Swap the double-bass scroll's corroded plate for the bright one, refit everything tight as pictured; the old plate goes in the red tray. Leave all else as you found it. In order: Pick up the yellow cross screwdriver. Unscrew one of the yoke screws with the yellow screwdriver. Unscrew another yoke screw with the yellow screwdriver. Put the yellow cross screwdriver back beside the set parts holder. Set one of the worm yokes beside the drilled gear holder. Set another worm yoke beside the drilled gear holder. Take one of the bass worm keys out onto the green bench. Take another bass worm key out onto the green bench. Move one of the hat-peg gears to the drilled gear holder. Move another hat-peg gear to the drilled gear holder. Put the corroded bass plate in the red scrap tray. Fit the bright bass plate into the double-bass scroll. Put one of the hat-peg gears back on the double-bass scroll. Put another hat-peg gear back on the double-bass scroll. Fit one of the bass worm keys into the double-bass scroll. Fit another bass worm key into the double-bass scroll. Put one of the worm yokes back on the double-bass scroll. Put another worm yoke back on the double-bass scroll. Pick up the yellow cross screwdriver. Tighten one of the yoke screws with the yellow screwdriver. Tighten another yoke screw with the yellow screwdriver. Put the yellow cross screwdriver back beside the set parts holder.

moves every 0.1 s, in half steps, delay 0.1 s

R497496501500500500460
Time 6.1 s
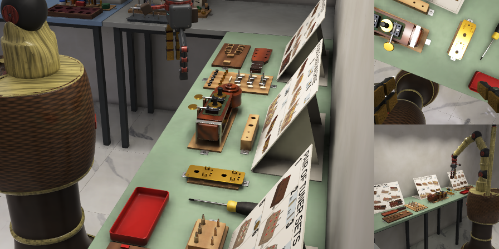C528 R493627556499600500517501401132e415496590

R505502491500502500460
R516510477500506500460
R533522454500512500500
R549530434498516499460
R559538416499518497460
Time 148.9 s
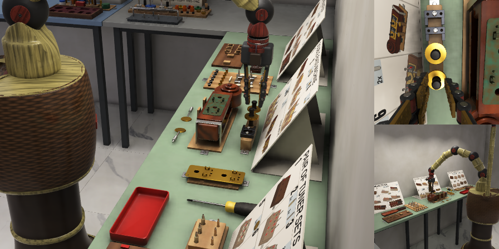C528 R551672607500600500403500525028e469536605

R493452501500500500518
R482440504
R461448508
R433466513
R411484516
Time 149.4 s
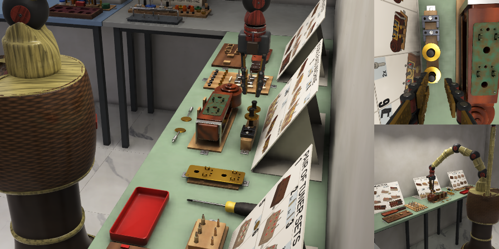C528 R548662608500600500403500525028e463528605

R398500518
R404504519
R429514515
R461520508
R486514501
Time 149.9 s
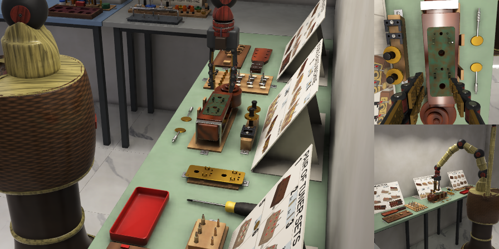C528 R525662613501600500403501525046e450518608

hold
hold
R497496498
hold
hold
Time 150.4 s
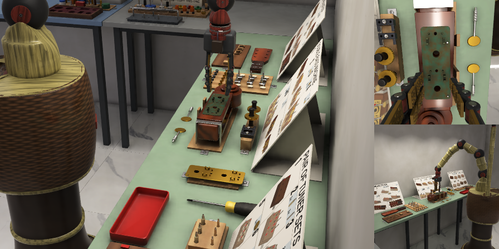C528 R523664613500600500403500525046e450519608

R498508499
R498520499
R497526498
R497520498
R497514498
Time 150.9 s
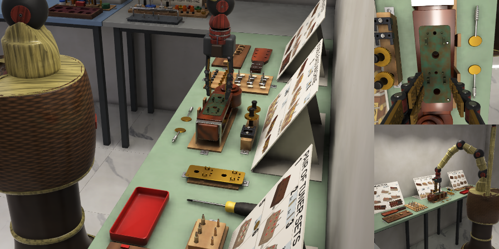C528 R523668613499600500403499525046e452521608

R498508499
R498502499
hold
R498496499500500500478
hold
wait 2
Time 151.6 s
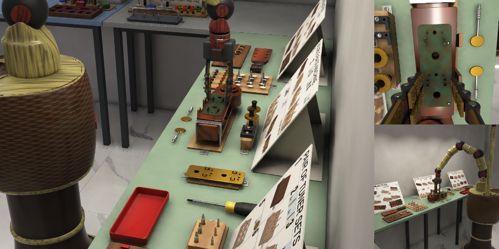C528 R523670613500600500403499525046e453522608

hold
hold
hold
hold
hold
